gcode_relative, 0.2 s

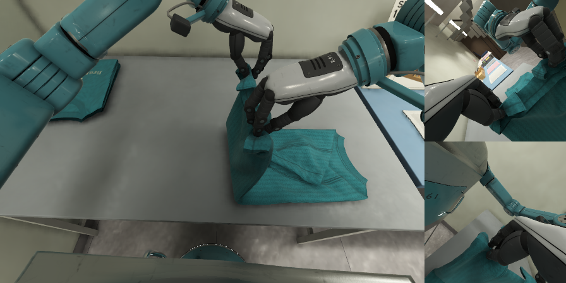R 353 -71 258, 0 26 -97, -2 96 26, 1, tips 14 36 125, 22 52 126, 3 52 125. L 510 -66 258, 0 -21 -98, -3 98 -21, 1, tips 15 -35 124, 21 -50 125, 6 -51 126. Base. Head 3 56. Camera 161 3 494, 56 3 -83, 5 -100 0

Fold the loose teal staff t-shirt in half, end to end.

T1 G91 G1 X0.1 Y13.1 Z0.5 A0.0 B0.2 C2.2 S0.0
T2 G91 G1 X0.3 Y19.6 Z-0.1 A0.0 B-0.1 C1.7 S0.0
M100 (base) 1.7 -2.1 -1.8
